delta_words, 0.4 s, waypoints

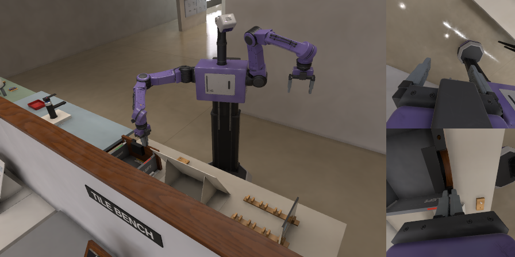R -361 985 1315, -1 100 0, 57 0 82, 8. L 519 658 1277, 0 100 0, -96 0 26, 94. Base. Camera 1157, -4 56 83, 100 6 0

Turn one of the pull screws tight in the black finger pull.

R up 1 cw 44 close 8 L right 0 tipaway 0 B500500500
